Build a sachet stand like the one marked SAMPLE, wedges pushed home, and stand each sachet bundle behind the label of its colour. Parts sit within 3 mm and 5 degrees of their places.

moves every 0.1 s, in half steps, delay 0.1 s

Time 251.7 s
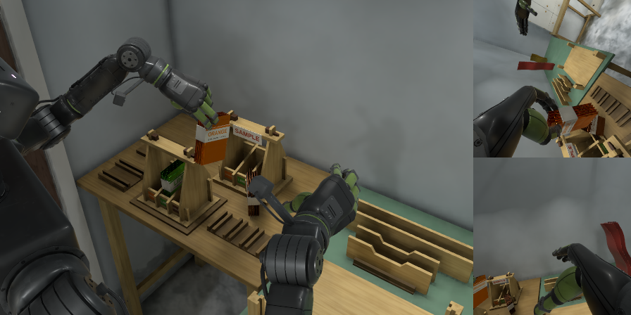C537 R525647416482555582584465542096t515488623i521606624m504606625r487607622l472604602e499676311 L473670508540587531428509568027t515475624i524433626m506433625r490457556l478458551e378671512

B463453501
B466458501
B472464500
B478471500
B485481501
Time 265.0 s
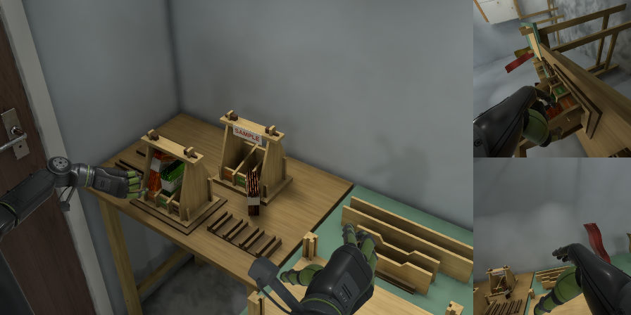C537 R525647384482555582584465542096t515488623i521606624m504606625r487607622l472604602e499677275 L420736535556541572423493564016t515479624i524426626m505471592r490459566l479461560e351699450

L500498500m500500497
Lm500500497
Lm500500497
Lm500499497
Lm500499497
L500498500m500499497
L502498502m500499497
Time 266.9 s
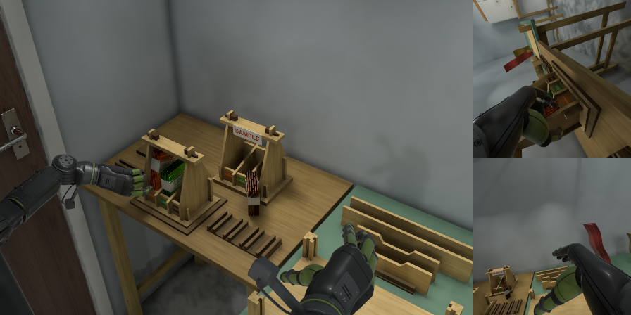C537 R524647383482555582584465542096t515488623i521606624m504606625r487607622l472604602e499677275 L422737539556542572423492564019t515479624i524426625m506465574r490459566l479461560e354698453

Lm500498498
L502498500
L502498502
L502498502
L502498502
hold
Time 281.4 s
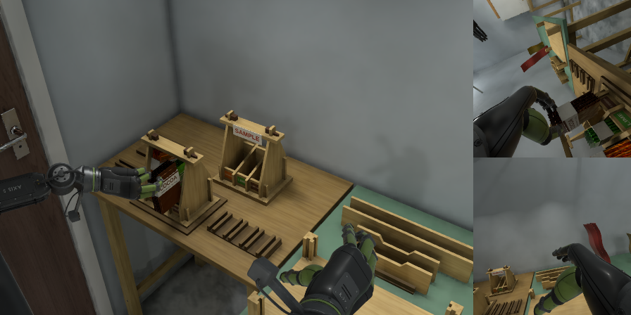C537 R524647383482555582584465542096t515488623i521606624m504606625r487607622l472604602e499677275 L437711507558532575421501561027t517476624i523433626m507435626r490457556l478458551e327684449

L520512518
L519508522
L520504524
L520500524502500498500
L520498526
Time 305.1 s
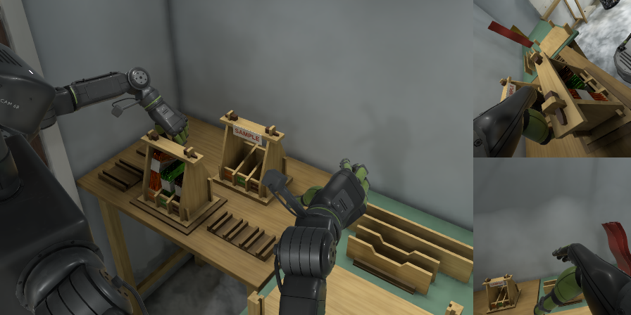C537 R530647423482555582584465542096t515488623i521606624m504606625r487607622l472604602e504677315 L446722556509599512421500561015t515474624i515432625m506456571r490460563l479460557e370662518

hold
Lm500500497r500500497l500499498
hold
L497494497m500500497r500499497l500499498
L497490497
L495488495m500499498l500499498
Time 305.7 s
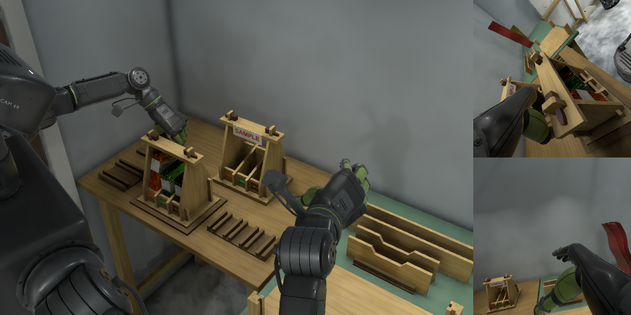C537 R530647423482555582584465542096t515488623i521606624m504606625r487607622l472604602e504677315 L446722556509599512421500561015t515474624i515432625m506456565r490460558l478459553e370662518

L495488495
L497488495498502500500m500499498r499499499
L499488496
L499488496
L497486497r500498499
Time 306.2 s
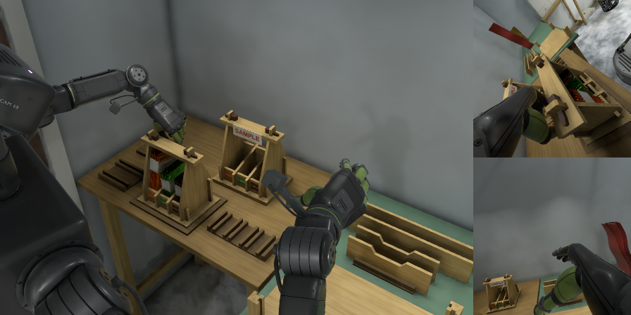C537 R529647423482555582584465542096t515488623i521606624m504606625r487607622l472604602e504677315 L445719555509599511421500562015t515474624i515432625m506455563r490458556l478458551e369661518

L497486497
L497488497
L497490497
hold
hold
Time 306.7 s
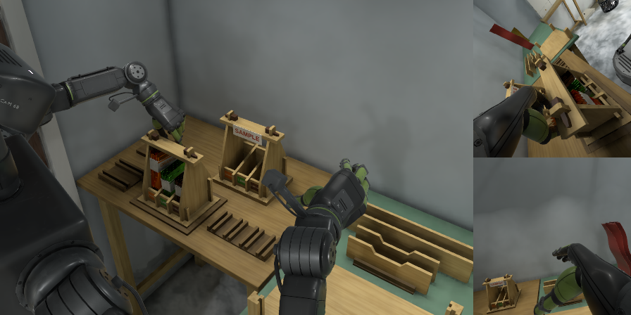C537 R529647423482555582584465542096t515488623i521606624m504606625r487607622l472604602e504677315 L445717555509599511421500562015t515474624i515432625m506455562r490457556l478458551e368660518

hold
L500500498
L500504498
L500506498
L498506498
L498504498
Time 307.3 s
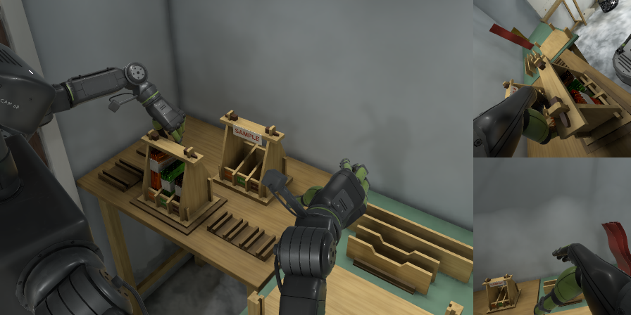C537 R530647423482555582584465542096t515488623i521606624m504606625r487607622l472604602e504677315 L445718555509599511421500562015t515474624i515432625m506455562r490457556l478458551e369661518

L500504498
hold
hold
hold
L500498498502500498500t500494499i501507499
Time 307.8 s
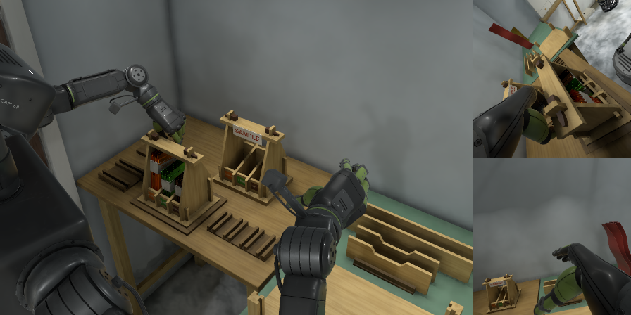C537 R530647423482555582584465542096t515488623i521606624m504606625r487607622l472604602e504677315 L445719555509599511421500562015t515474624i515432625m506455562r490457556l478458551e369661518

Lt500499500i500501500
L498498498500500500500t500502500i500498500
Lt500504500i500496500
Lt500504500i500496500
Lt500504500m500501504r500501502l500501501
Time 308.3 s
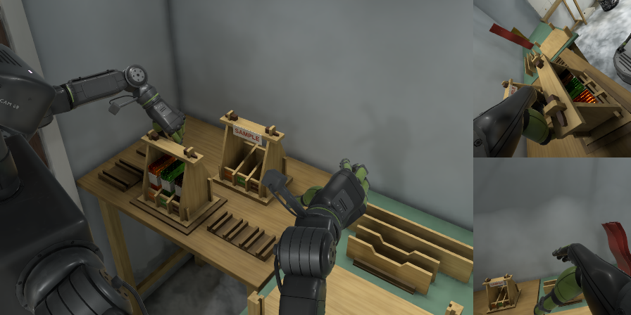C537 R529647423482555582584465542096t515488623i521606624m504606625r487607622l472604602e504677315 L445719555510599512421501562020t515477625i515429626m506455562r490457556l478458551e369661518

Lm500501506r500502506l500501503
Lt500501500m500500506r500502504l500501503
Lm500500506r500503504l501502506
Lm500500506r500502504l501501503
Ll500499503
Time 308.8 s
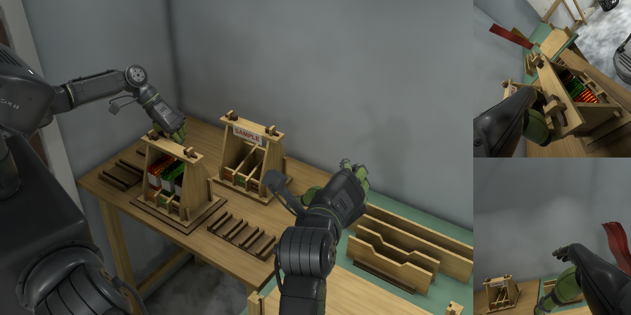C537 R530647423482555582584465542096t515488623i521606624m504606625r487607622l472604602e504677315 L445720555510599512421501562024t515480625i515426626m506456570r490460561l478461556e369661518

Ll500500502
Lm500500501r500500502
hold
L502488500r500499501l501500501
L505474505r500499501
L508462510
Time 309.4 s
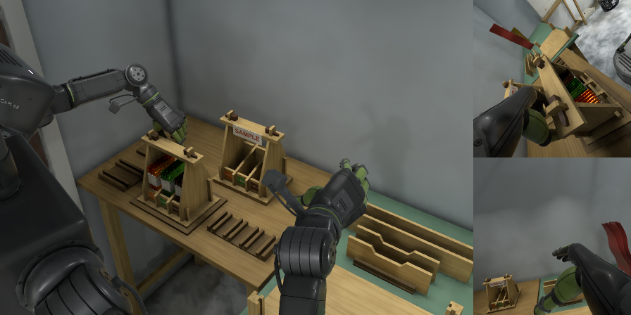C537 R529647423482555582584465542096t515488623i521606624m504606625r487607622l472604602e504677315 L445718555510599512421501562024t515480625i515426626m506456574r490460565l479461559e369661518

L511458512
L508468508
L503482503
hold
hold
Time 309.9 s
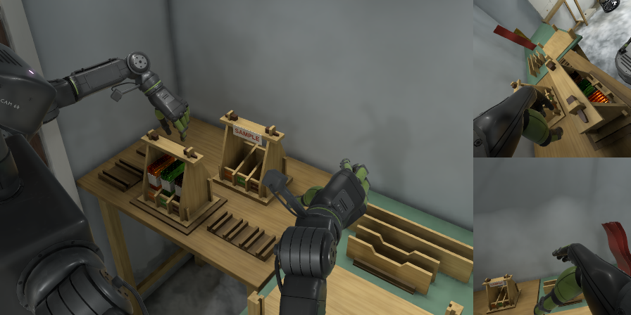C537 R530647423482555582584465542096t515488623i521606624m504606625r487607622l472604602e504677315 L447711558510599512421501562024t515480625i515426626m507456574r490460566l479461560e372659519

hold
L505500497497494503500
L513504495492488508500
L521510491486484511500
L526514488485480516500e544496503
L528516488483476518500
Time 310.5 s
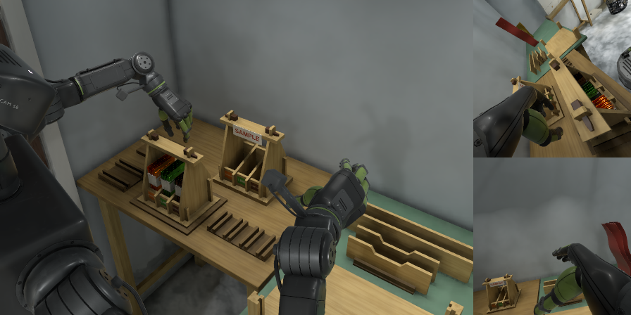C537 R529647423482555582584465542096t515488623i521606624m504606625r487607622l472604602e504677315 L450713557504600506417500556024t515480625i515426626m507456574r490460566l479461560e376659519

L528514490483476516500
L526516490481476516500
L526516490481476516500
L528516488483476516500
L526516488483478516500
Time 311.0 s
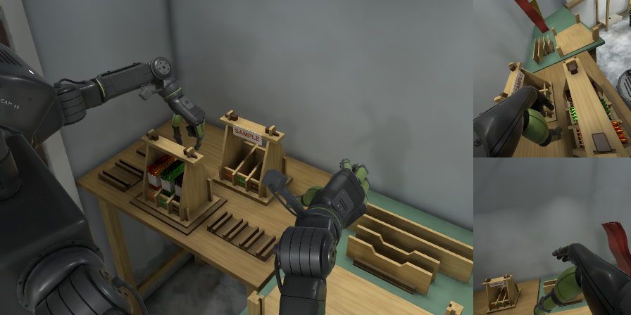C537 R530647423482555582584465542096t515488623i521606624m504606625r487607622l472604602e504677315 L457718554488599488407494537024t515480625i515426626m507456574r490460566l479461560e391659518

L519522485487482513500
L513530483492488510500
L506534482
L502532481
L497518488
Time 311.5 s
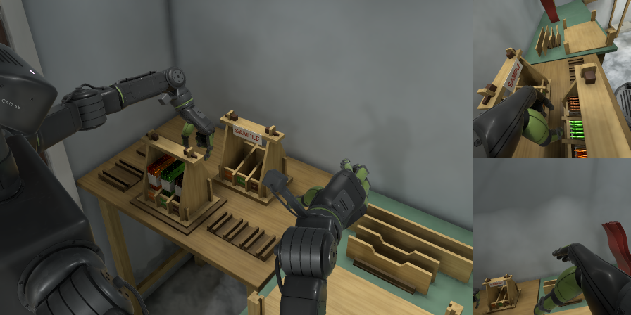C537 R530647423482555582584465542096t515488623i521606624m504606625r487607622l472604602e504677315 L462725549480595475404487524024t515480625i515426626m506456574r490460566l479461560e402662515

L497506495
hold
hold
hold
L497502495
L494506489500500498500
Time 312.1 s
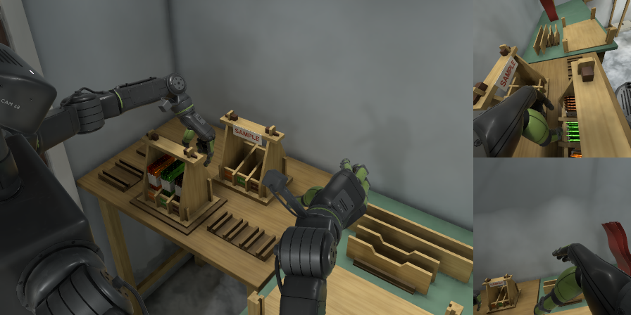C537 R530647423482555582584465542096t515488623i521606624m504606625r487607622l472604602e504677315 L462728548481595475404487524024t515480625i515426626m506456574r490460566l479461560e400663515

L491506488
L492504490
L496502493
L496500493
hold
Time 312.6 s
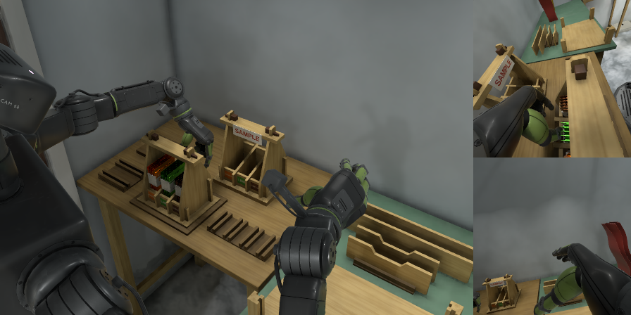C537 R529647423482555582584465542096t515488623i521606624m504606625r487607622l472604602e504677315 L461730546481595475404488524024t515480625i515426626m506456574r490460566l479461560e396665515

hold
hold
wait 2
L497498497
hold
hold
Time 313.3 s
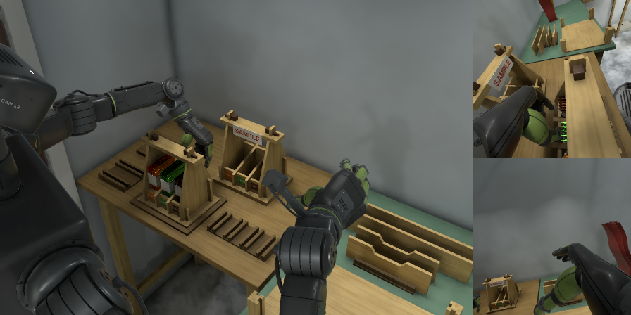C537 R530647423482555582584465542096t515488623i521606624m504606625r487607622l472604602e504677315 L461730545481595475404488524023t515480625i515426626m506456574r490460566l479461560e395665516

hold
L508496507
L518494508
L537494490
L547498471
L543500462
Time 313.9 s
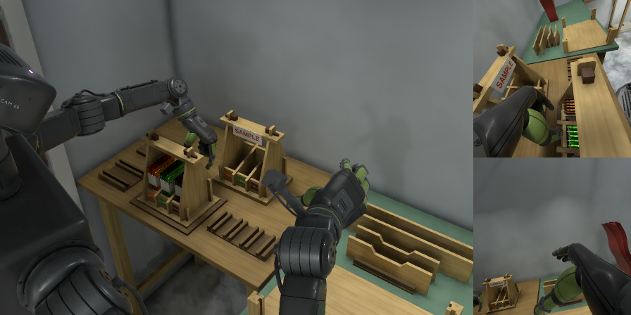C537 R530647423482555582584465542096t515488623i521606624m504606625r487607622l472604602e504677315 L465730546481595475404488524023t515480625i515426626m507456574r490460566l479461560e402664514

L529500465
L514500479500498500500
L502500491
hold
hold
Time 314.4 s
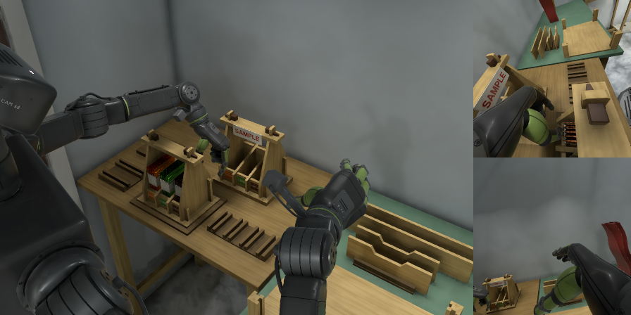C537 R530647423482555582584465542096t515488623i521606624m504606625r487607622l472604602e504677315 L472730539481595475404487524023t515480625i515426626m506456574r490460566l479461560e403666513

hold
L495498495
L492500492
L490500492e491498506
L490500494e495498505
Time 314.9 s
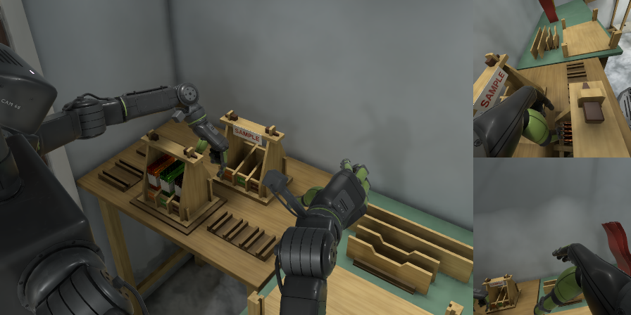C537 R530647423482555582584465542096t515488623i521606624m504606625r487607622l472604602e504677315 L471731538481595475404487524023t515480625i515426626m507456574r490460566l479461560e401666514

L491498496e495498503
L493498495
L495498497
hold
hold
L503496505
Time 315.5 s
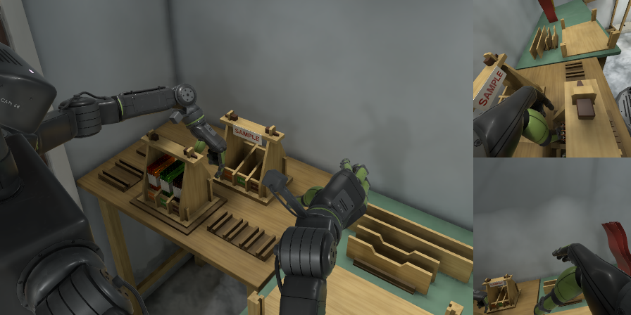C537 R530647423482555582584465542096t515488623i521606624m504606625r487607622l472604602e503676315 L470731538481595475404487524023t515480625i515426626m506456574r490460566l479461560e398666514

L507492513
L501472514
L493454514
L488448513
L488454509
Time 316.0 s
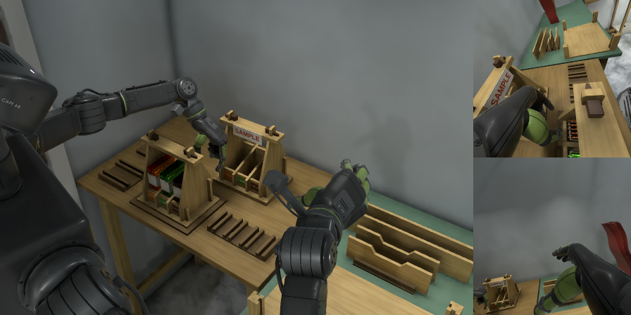C537 R530647423482555582584465542096t515488623i521606624m504606625r487607622l472604602e504676315 L471726541481595475404487524023t515480625i515426626m506456574r490460566l479461560e401663515

L493470504498500500500
L496486501
hold
hold
hold
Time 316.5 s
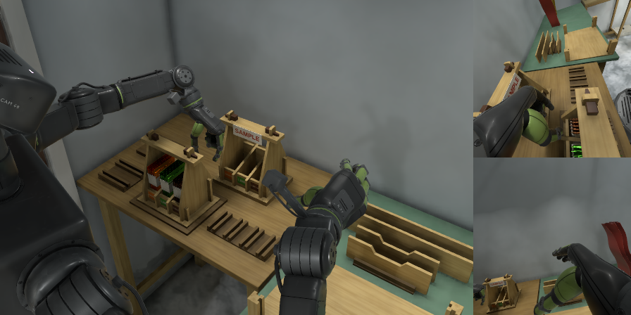C537 R530647423482555582584465542096t515488623i521606624m504606625r487607622l472604602e504676315 L469719543481595474404487524023t515480625i515426626m506456574r490460566l479461560e400661516

hold
hold
Le505512495
Le506522490
Le510524490
L499498496e512520489
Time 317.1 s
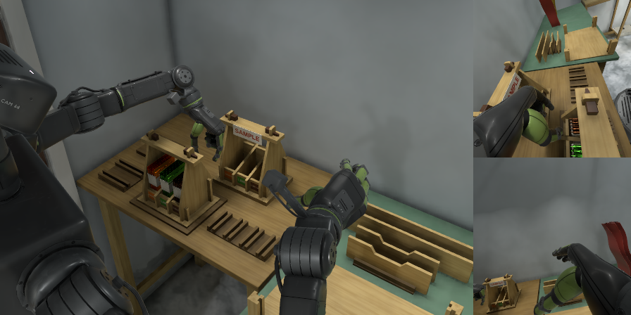C537 R530647423482555582584465542096t515488623i521606624m504606625r487607622l472604602e504677315 L469719543481595474404487524023t515480625i515426626m506456574r490460566l479461560e400663515

Le512520489
Le514520489
Le516520488
L499498496e516516488
Le519516485
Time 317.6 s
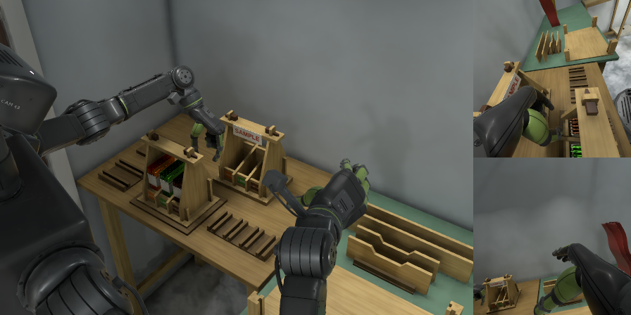C537 R530647423482555582584465542096t515488623i521606624m504606625r487607622l472604602e504677315 L469719543482595474404488523023t515480625i515426626m506456574r490460566l479461560e402669512

L498498498500502500500e521514485
L497498497e522512487
Le514508491
L500498498
hold
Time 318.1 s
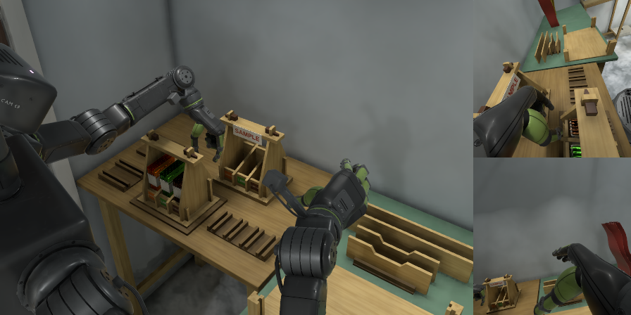C537 R530647423482555582584465542096t515488623i521606624m504606625r487607622l472604602e504676315 L469720543481595474404488524023t515480625i515426626m507456574r490460566l479461560e406673509

hold
hold
L495480497507500494500
L493460495514498491500
L486442493519498485500
L479432490525498482500
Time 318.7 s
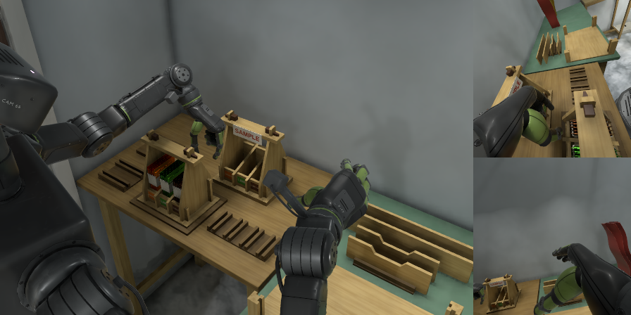C537 R530647423482555582584465542096t515488623i521606624m504606625r487607622l472604602e504677315 L469716543485597479403490523023t515480625i515426626m506456574r490460566l479461560e402676509

L469432488528498479500
L462438486528498479500
L455446483526498480500
L447454481526500480500
L438466481528500479500
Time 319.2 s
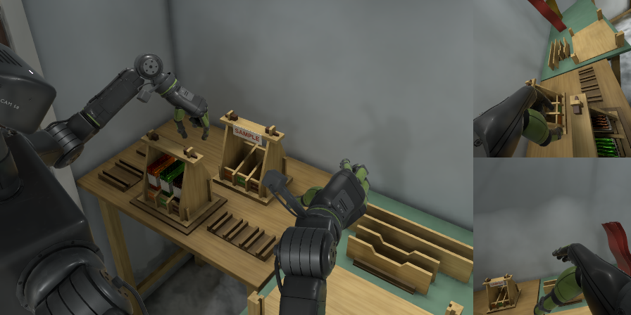C537 R530647423482555582584465542096t515488623i521606624m504606625r487607622l472604602e504677315 L461699541503600505402502519023t515480625i515426626m507456574r490460566l479461560e382683509

L434474480528498477500
L427488477526498478500
L425500476526500478500e401534440
L423518474526500478500e410548416
L421536475526498478500e421558393
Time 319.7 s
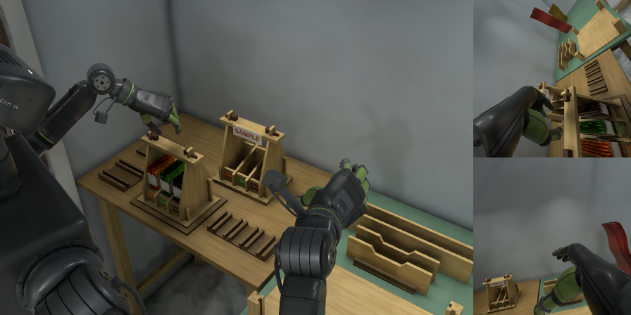C537 R529647423482555582584465542096t515488623i521606624m504606625r487607622l472604602e504677315 L444693536523592531404517521023t515480625i515426626m506456574r490460566l479461560e354690499

L423556478526498478500e433562372
L428572479524498478500e448556360
L439584483520498481500e467544362
L450594487519498484500e484534374
L465600489517498486500e500526398
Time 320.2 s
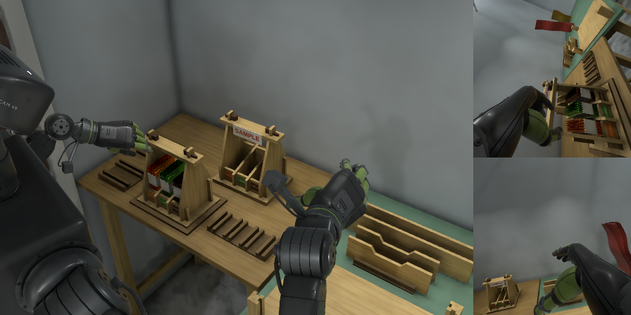C537 R529647423482555582584465542096t515488623i521606624m504606625r487607622l472604602e504677315 L424708531540576551408531524023t515480625i515426626m506456574r490460566l479461560e338705465

L476600493513500487500e513524419
L487584495510500490500
L495564497508500492500
L500536498
hold
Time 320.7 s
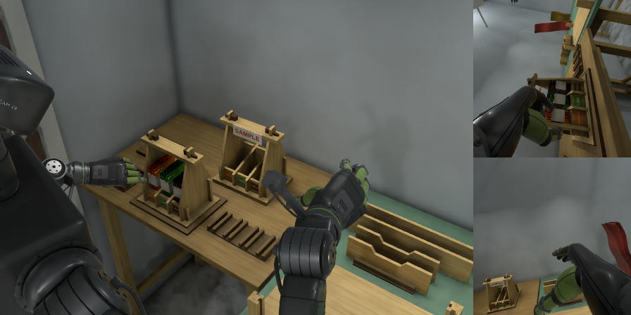C537 R529647423482555582584465542096t515488623i521606624m504606625r487607622l472604602e504677315 L418731530547565560412539527023t515480625i515426626m507456574r490460566l479461560e341711445

L498500500
hold
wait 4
L500498502
hold
hold
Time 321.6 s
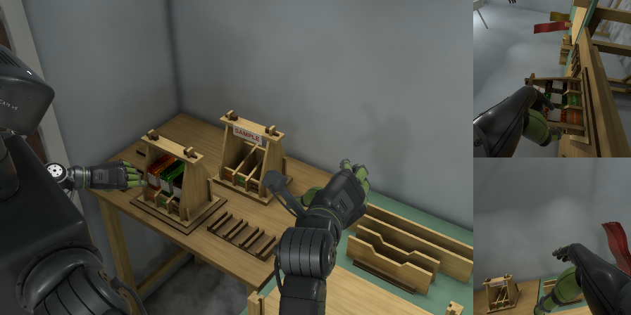C537 R530647423482555582584465542096t515488623i521606624m504606625r487607622l472604602e504677315 L418733530547564560412538528023t515480625i515426626m506456574r490460566l479461560e342711445

L500500500
hold
L500500502
L503506512
L505512521500498500500
L507514523
L507512521
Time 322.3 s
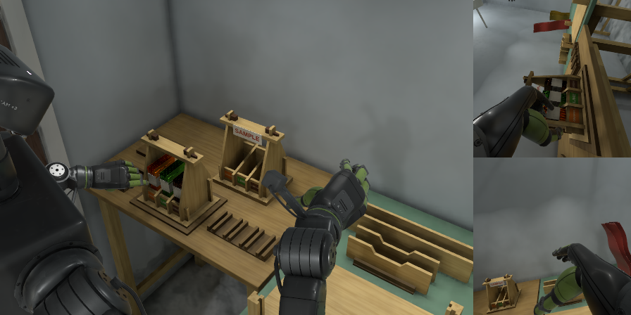C537 R529647423482555582584465542096t515488623i521606624m504606625r487607622l472604602e504677315 L419734532547564561412539527023t515480625i515426626m506456574r490460566l479461560e343712447

L505506515500500502500
L504502509
L503500505
L501500504
L500500502
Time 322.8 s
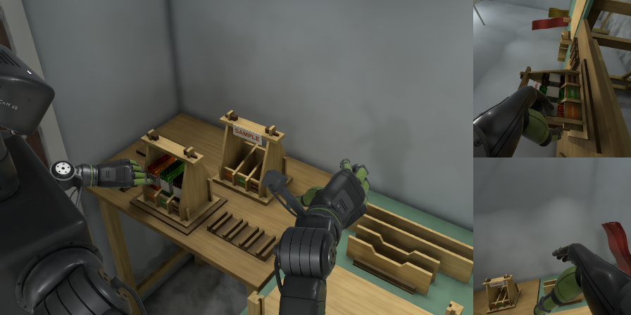C537 R530647423482555582584465542096t515488623i521606624m504606625r487607622l472604602e504677315 L421736536546565561411538527023t515480625i515426626m507456574r490460566l479461560e345712451

L500498502
Li500501499
hold
hold
hold
L494496491
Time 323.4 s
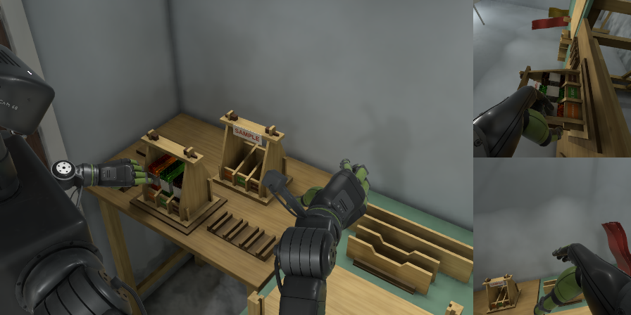C537 R530647423482555582584465542096t515488623i521606624m504606625r487607622l472604602e504677315 L421736537546565561411538527023t515480625i515427625m506456574r490460566l479461560e345712451

L489494480i500499501
L497494470497498497500
L514494462497496495500
L535498455494492493500
L551502454494490491500e513506464
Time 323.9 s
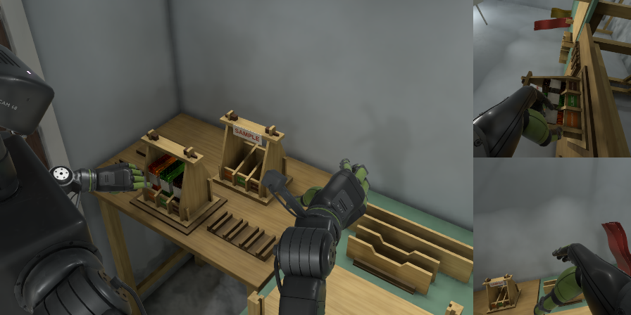C537 R529647423482555582584465542096t515488623i521606624m504606625r487607622l472604602e504677315 L422735530546565561412540524024t515480625i515426626m506456574r490460566l479461560e344712445

L559504452494490491500e499500478
L557504453492492492500e491496488
L548506467494494493500e494498499
L537510482497494495500e498498509
L521508493
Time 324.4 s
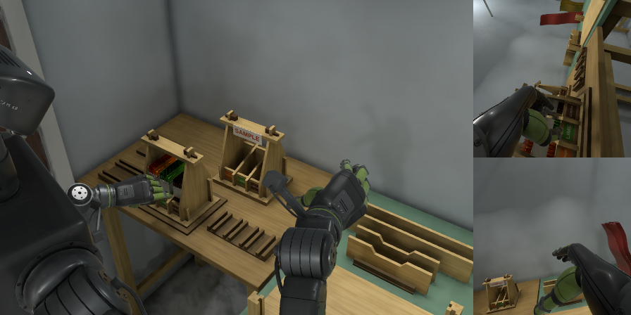C537 R530647423482555582584465542096t515488623i521606624m504606625r487607622l472604602e504677315 L437737519546565561413548514024t515480625i515426626m506456574r490460566l479461560e345713440

hold
hold
hold
L505502503500500498500
L511504506
L514504507
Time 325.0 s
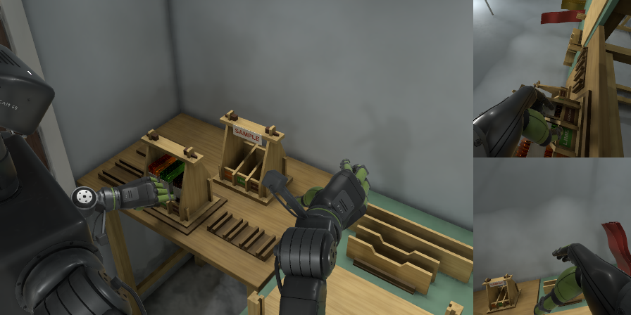C537 R530647423482555582584465542096t515488623i521606624m504606625r487607622l472604602e504677315 L439738519546565561414549513024t515480625i515426626m506456574r490460566l479461560e346713441

L510502508500498498500
L504500507
L499498506
L499498504
hold
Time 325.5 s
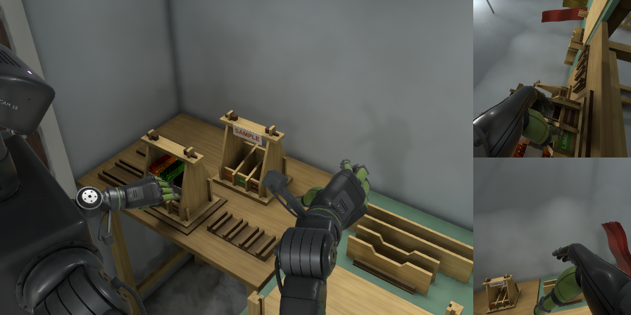C537 R530647423482555582584465542096t515488623i521606624m504606625r487607622l472604602e504677315 L442739520546564561414550512023t515480625i515426626m506456574r490460566l479461560e348714443

hold
L490496492t500505500i500495500
L480492484t500506500i500493499
L464480477i500495500
L451468472
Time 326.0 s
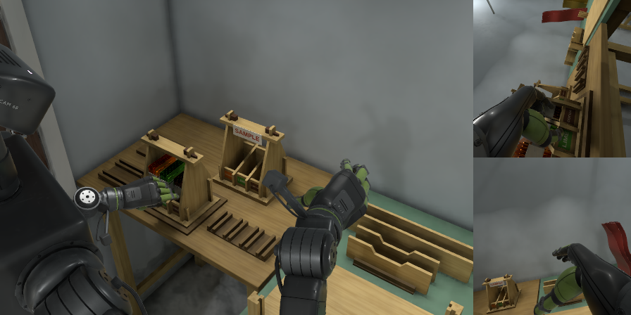C537 R530647423482555582584465542096t515488623i521606624m504606625r487607622l472604602e504677315 L440738519546564561414550512029t515483625i515422626m506456574r490460566l479461560e346713441

L440460468
L436456469e447464463
L441458474e453466465
L453466480e463470471
L471480488e478480484
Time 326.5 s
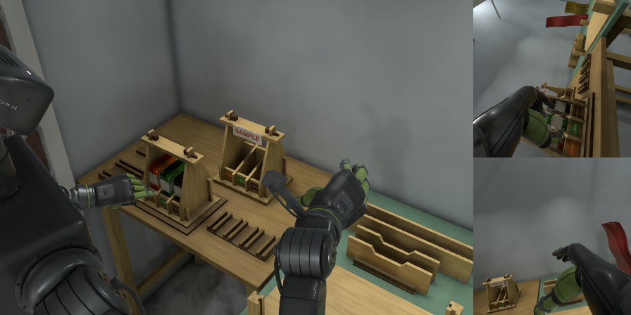C537 R529647423482555582584465542096t515488623i521606624m504606625r487607622l472604602e504677315 L425728511546564561414550512032t515485625i515420626m506456574r490460566l479461560e333705432

L489492496e492492493
hold
hold
hold
hold
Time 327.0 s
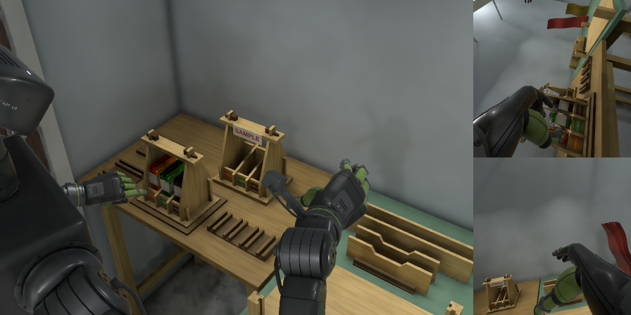C537 R529647423482555582584465542096t515488623i521606624m504606625r487607622l472604602e504677315 L421725509546564561414550513032t515485625i515420626m506456574r490460566l479461560e330702430

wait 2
L506514519
L515528538
L520536553
L521540559
L521540557
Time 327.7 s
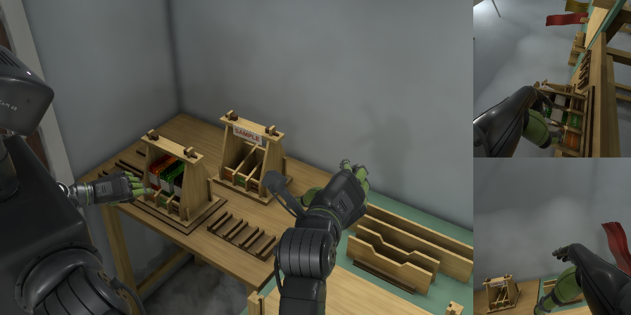C537 R529647423482555582584465542096t515488623i521606624m504606625r487607622l472604602e504677315 L425732518546564561414550512032t515485625i515420626m506456574r490460566l479461560e334706436

L518536551
L512522534
L508508517
L506500509
L504500507
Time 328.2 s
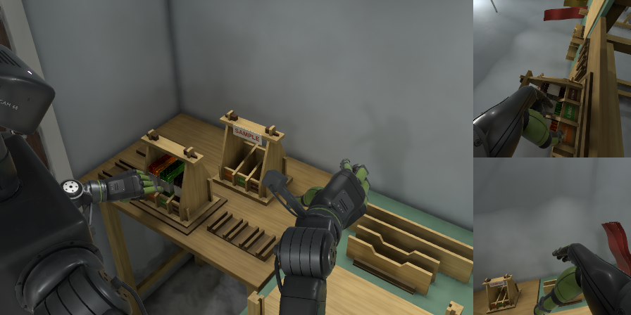C537 R530647423482555582584465542096t515488623i521606624m504606625r487607622l472604602e504677315 L429738527546564561414550512032t515485625i515420626m506456574r490460566l479461560e341711445

L501500504
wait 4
L498498500
hold
hold
L492496492t500505500i500495500
L485490481t500510500i500490500
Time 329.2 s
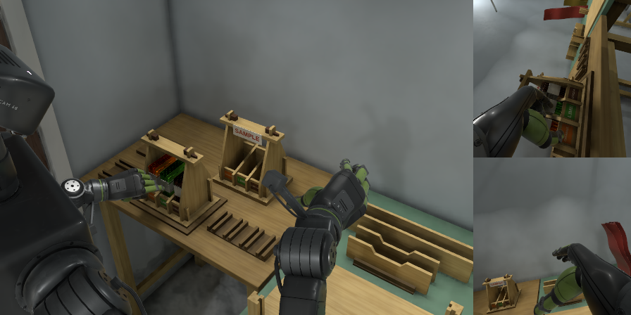C537 R530647423482555582584465542096t515488623i521606624m504606625r487607622l472604602e504677315 L429738528546564561414550512032t515485625i515420626m506456574r490460566l479461560e342711446

L481480467
L480468455
L477460444
L479456441
L481460449
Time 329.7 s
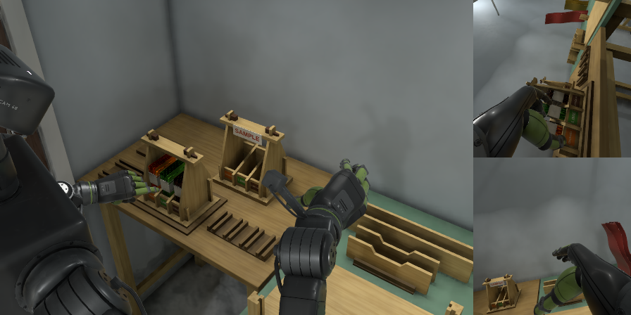C537 R530647423482555582584465542096t515488623i521606624m504606625r487607622l472604602e504677315 L424732518546564561414550512047t515495625i515411626m506456574r490460566l479461560e335707437

L485468460
L491482477
L498494490
hold
hold
